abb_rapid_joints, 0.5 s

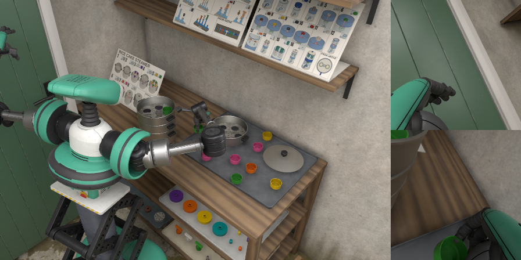R joints 113 57 -113 103 76 -45 31, 576 -196 899, 0 -1 -100, 92 39 -1, 26, tips 15 18 124, 15 74 125, 7 45 63, -10 42 57, -22 42 51. L joints 126 108 -16 124 82 -108 36, 148 471 1382, 72 30 -62, -44 -49 -75, 96, tips 15 12 123, 21 -106 124, 4 -106 125, -13 -107 122, -28 -104 102. Torso joints 215. Base. Camera -699 -896 2052, 68 38 -63, 49 -87 0
T_ROB_R: MoveAbsJ [113.1,56.8,-112.9,103.1,76.2,-44.5,30.7], vmax, fine, tool0;
T_ROB_R: g_MoveTo 26.0;
T_ROB_R: Set_thumb [15.4,18.2,124.1];
T_ROB_R: Set_index [14.8,74.0,125.2];
T_ROB_R: Set_middle [6.6,44.6,62.5];
T_ROB_R: Set_ring [-9.8,41.5,56.7];
T_ROB_R: Set_little [-22.0,41.7,51.3];
T_ROB_L: MoveAbsJ [126.3,107.9,-15.9,124.2,81.6,-107.5,36.2], vmax, fine, tool0;
T_ROB_L: g_MoveTo 96.0;
T_ROB_L: Set_thumb [15.1,12.0,123.1];
T_ROB_L: Set_index [21.1,-105.7,124.2];
T_ROB_L: Set_middle [4.0,-106.2,125.3];
T_ROB_L: Set_ring [-12.5,-106.9,121.5];
T_ROB_L: Set_little [-28.1,-104.4,102.2];
Set_torso [215.1];
Set_base [0.0,0.0,0.0];

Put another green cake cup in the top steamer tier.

T_ROB_R: MoveAbsJ [120.9,55.4,-104.1,105.2,94.0,-55.5,14.7], vmax, fine, tool0;
T_ROB_R: g_MoveTo 11.2;
T_ROB_R: Set_thumb [16.3,32.9,121.4];
T_ROB_R: Set_index [16.5,59.4,122.5];
T_ROB_R: Set_middle [6.6,45.0,62.1];
T_ROB_R: Set_ring [-9.8,42.7,55.5];
T_ROB_R: Set_little [-21.5,41.3,51.3];
T_ROB_L: MoveAbsJ [126.9,108.3,-16.9,124.5,81.7,-107.1,36.2], vmax, fine, tool0;
Set_torso [216.6];
Set_base [0.1,0.1,0.0];
